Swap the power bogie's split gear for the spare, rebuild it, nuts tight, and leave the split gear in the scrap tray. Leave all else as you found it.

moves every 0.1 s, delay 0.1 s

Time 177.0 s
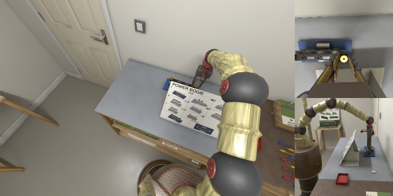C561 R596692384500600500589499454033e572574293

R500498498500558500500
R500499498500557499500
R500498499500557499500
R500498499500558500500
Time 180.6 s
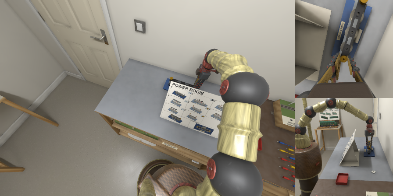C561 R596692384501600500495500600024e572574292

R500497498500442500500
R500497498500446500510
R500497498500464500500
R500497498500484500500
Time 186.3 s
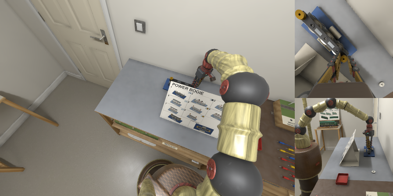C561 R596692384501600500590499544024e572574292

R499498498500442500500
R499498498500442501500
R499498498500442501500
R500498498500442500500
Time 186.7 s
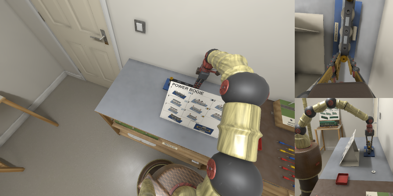C561 R596692384501600500527500596024e572574292

R500497498500442500500
R500497498500442500500
R500497498500446500500
R500496498500464500500
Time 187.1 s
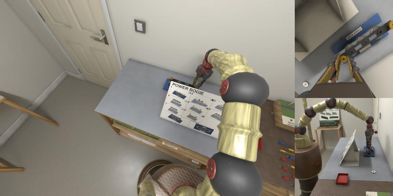C561 R596692384501600500437501578024e572574292

R500494498500484500500
R500494498
hold
hold
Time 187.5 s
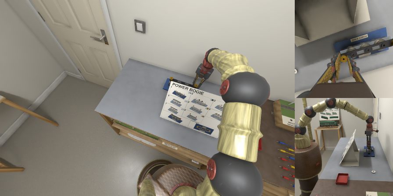C561 R596691384501600500421501562024e572574292

hold
R500495499
R501491499500503500500
R507487499500520500500
R514488500500539500500
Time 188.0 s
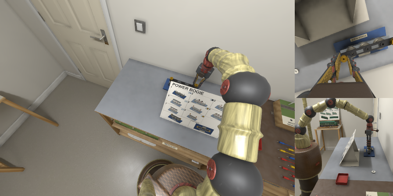C561 R597689384501600500424501565024e572573292

R520498500500551500500
R523509501500554500500
R523516502500555500500
R522517502501556499500
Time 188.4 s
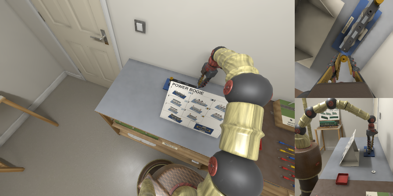C561 R605690385500600499487501599024e576576293

R521518501501556499500
R520518500500555499500
R519519500500555500500
R519520500500555499500
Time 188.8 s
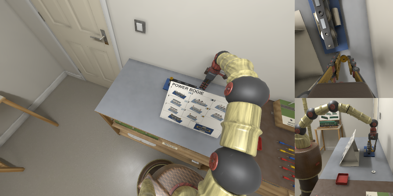C561 R614698386500600499563500578024e581583296

R518522500500556499500
R515523500500555499500
R511523500501553499500
R507521499501548499500
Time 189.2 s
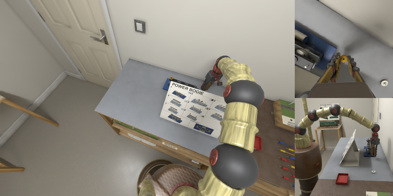C561 R620709387501600499600500509024e585591298

R504514498501530500500
R501507498501511500516
R500502498
R500500498500500500517
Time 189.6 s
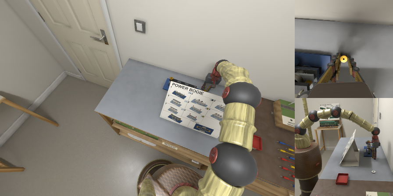C561 R622715387501600500596499473024e587596300

R500498499
hold
hold
hold
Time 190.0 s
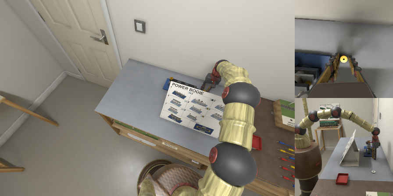C561 R622715387501600500596499473033e587596300

hold
R500498498
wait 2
R500488498
R499476498500503500500
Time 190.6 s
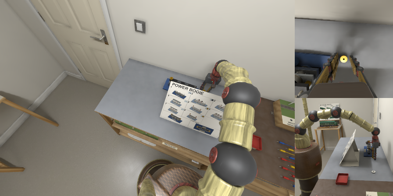C561 R622715387501600500596499473041e587596300

R495460500500519500500
R489451501500536500500
R478449505500546500500
R465456506500548500500
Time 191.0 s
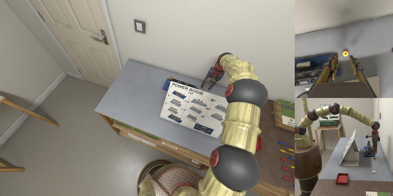C561 R619699388501600500582500442041e585588297

R454469509500548500500
R449479511500548500500
R446489511499548501500
R445493511499548501500
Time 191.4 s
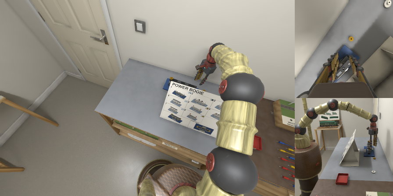C561 R600687393501600500525500403041e575580296

R445496511500549500500
R445496511501549500500
R444497510501548500500
R445497510500548501500
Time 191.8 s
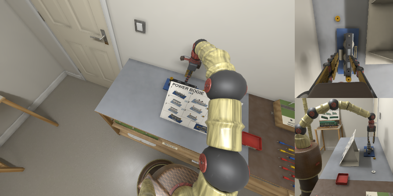C561 R577686397501600500456501410041e564579298

R448499510500545501500
R454500510500540500500
R466501507501531500500
R478502503501521500500
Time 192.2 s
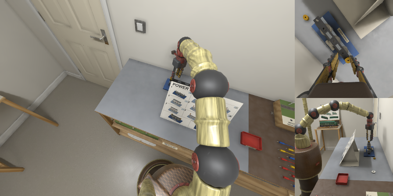C561 R556687402501600499412501452041e554582301

R491500500501510501500
hold
R501498498
R500499498500500500500
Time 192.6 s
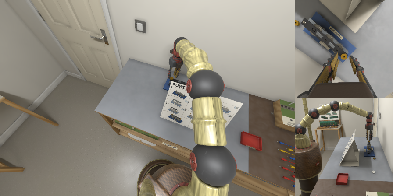C561 R552687403501600500407501464041e551583302

R499498498
hold
hold
hold
R501506499
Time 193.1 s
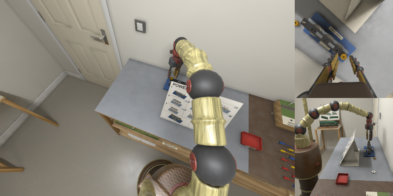C561 R552687403501600500407501464041e551583302

R500513499500500500476
R500513498
R499505498
R500499498
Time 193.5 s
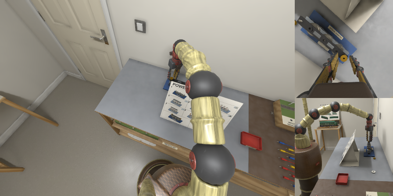C561 R552692403501600500407501464041e551586303

hold
hold
R500498499500500500487
hold
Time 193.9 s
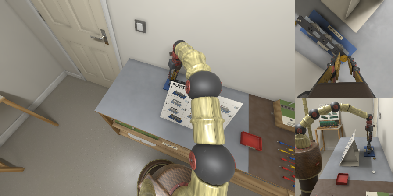C561 R552692403501600500407501464025e551586303

Re500503506
hold
hold
hold
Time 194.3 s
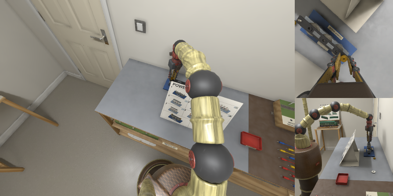C561 R552692403501600499407501464024e551585304

hold
hold
R500498498501477500500
R500498498501453501500
R500498498500442501500
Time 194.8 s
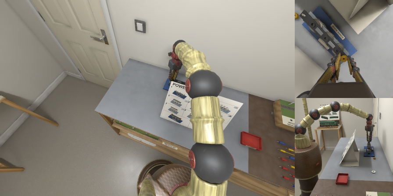C561 R552692403501600500417501445024e551585304

R500498498500442500500
R500498498500442500500
R500498498500442501500
R500498498500442501500
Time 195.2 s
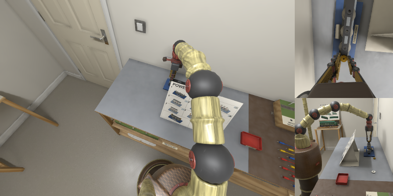C561 R552692403501600500486500401024e551585304

R500498498500442500500
R500498498500442500500
R500498498500442500500
R500498498500442500500
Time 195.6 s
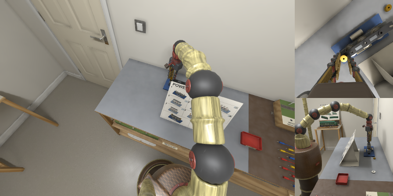C561 R552692403501600500564500424024e551585303

R500498498500442500500
R500498498500442500500
R500498498500442500500
R500498498499442500500
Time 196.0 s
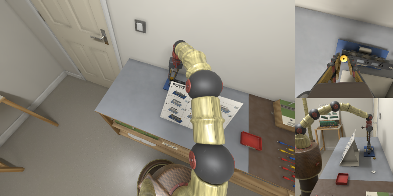C561 R552692403501600500600499497024e551584303

R500498498499442500500
R500498498500442501500
R500498497500442501500
R500498497500442501500
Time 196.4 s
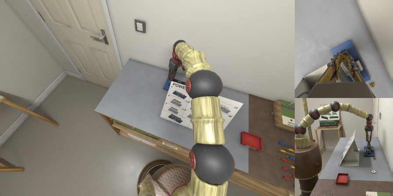C561 R552692403501600500569499573024e551585303

R500498498500442500500
R500498498500442500500
R500498498500442500500
R500498498500442500500
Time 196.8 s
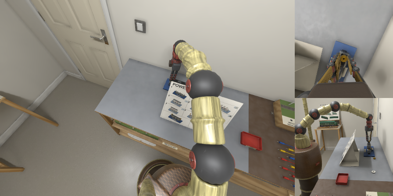C561 R552692403500600500502500600024e551585303

R500498498500442500500
R500498498500442500500
R500498498500446500510
R500498498500464500500
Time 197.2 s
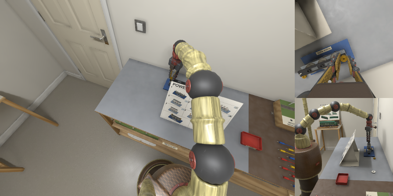C561 R552692403501600500420500561024e551585303

R501498498500484500500
hold
R500497498500499500500
hold
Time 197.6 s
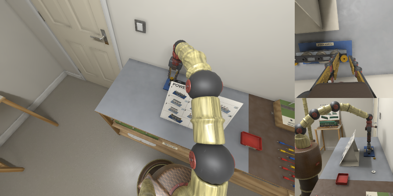C561 R552692403501600500409501540034e551585303

hold
hold
hold
R500499499500524500500
R500499499500547500500
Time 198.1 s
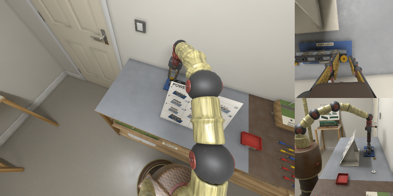C561 R552692403501600500408501540034e551585303

R500499498500557500500
R500498498500558500500
R500498498500558499500
R500498498500558499500
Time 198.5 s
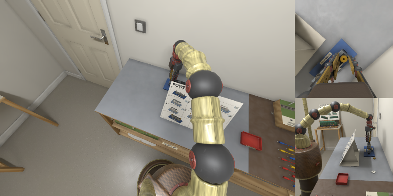C561 R552692403500600500470500595034e551585304

R500498498500558499500
R500498498500558500500
R500497499501558500500
R501498499500558500500
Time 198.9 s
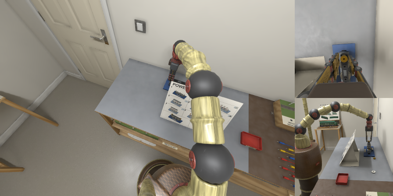C561 R552692403500600500551500586034e551585304

R500498498500558500500
R500498498500558499500
R500497498500558499500
R500498498500558500500
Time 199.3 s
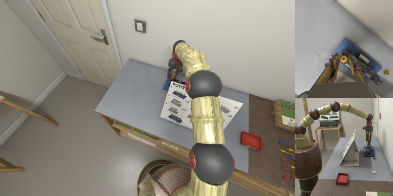C561 R552692403501600500598499519034e551585303

R500498498500558500500
R500498498500558500500
R500498498500558500500
R500498498500558500500
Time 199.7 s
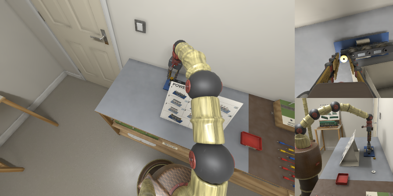C561 R552692403500600500579499439034e551585304

R500498498500558499500
R500498499500557499500
R500498498501557500500
R500498498501558500500
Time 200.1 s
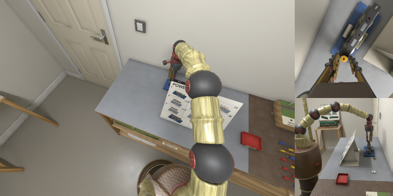C561 R552693403501600499508499400034e551586304

R500497498500558500500
R500498498500558500500
R500498499500558499500
R500498498500554499482
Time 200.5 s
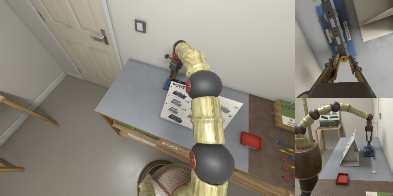C561 R552692403500600500439500421034e551585304

R500497498500536500500
R500498498500512500500
R500498498501481500500
R500498498501456500500
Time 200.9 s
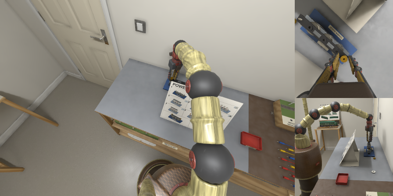C561 R552693403501600499409500459033e551585304

R500497498500444500500
R500497499500442500500
R500497499500442501500
R500497498500442501500
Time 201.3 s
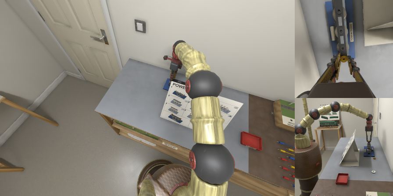C561 R552693403501600500466500406024e551585303

R500497499500442500500
R500497499500442500500
R500497498500442500500
R500497498500442501500
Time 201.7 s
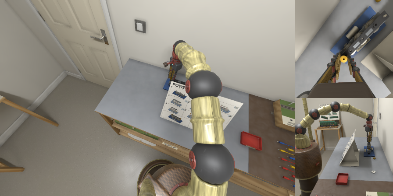C561 R552693403501600500547499412024e551585304

R500497498500442501500
R500497498500442501500
R500497498500442500500
R500497498500442501500
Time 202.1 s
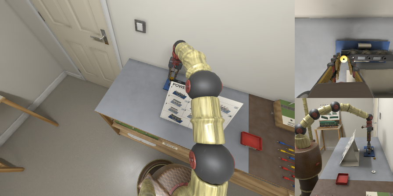C561 R552693403501600500597499476024e551585303

R500497498500442501500
R500497498500442501500
R500497498500442501500
R500497498500442501500
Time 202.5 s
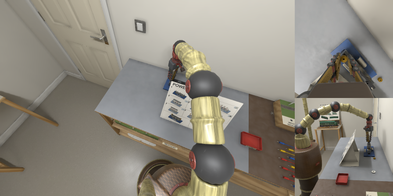C561 R552692403501600500588499548024e551585303

R500497498500442501500
R500497498500442500500
R500497498500442500500
R500497498500442500500
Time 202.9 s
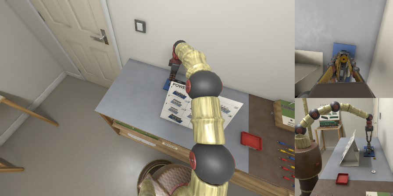C561 R552692403501600500513500599024e551585303

R500497498500442500500
R501497498500442500500
R501497498500442500500
R501497498500446500510
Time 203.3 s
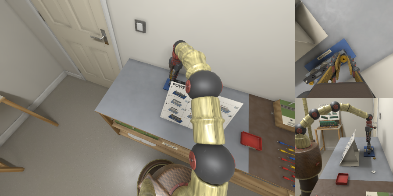C561 R552692403501600500443500582024e551585303

R501497498500464500500
R501497498500484500500
hold
hold
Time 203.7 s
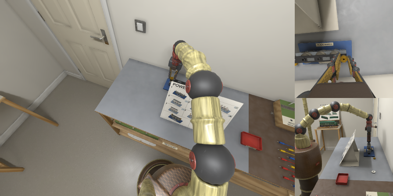C561 R552692403501600500408501540024e551585303

hold
hold
hold
Re499507508
